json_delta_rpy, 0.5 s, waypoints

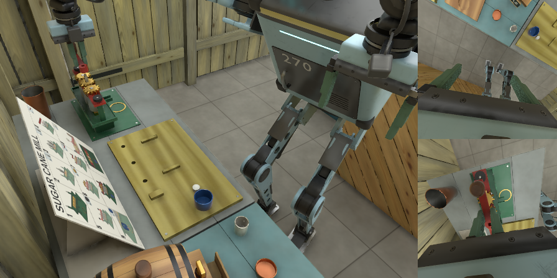R 511 -540 175, 1 0 -100, -97 25 -1, 14. L 386 206 316, 0 0 -100, 0 -100 0, 110. Base. Camera 876 307 641, -55 -49 -67, -68 73 2

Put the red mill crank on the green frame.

{"right": {"position": {"x": 0.6, "y": 0.5, "z": -8.3}, "rotation": {"roll": -0.1, "pitch": 0.0, "yaw": 0.5}, "grip": 0.00}, "left": {"position": {"x": -0.1, "y": 0.3, "z": -0.1}}}
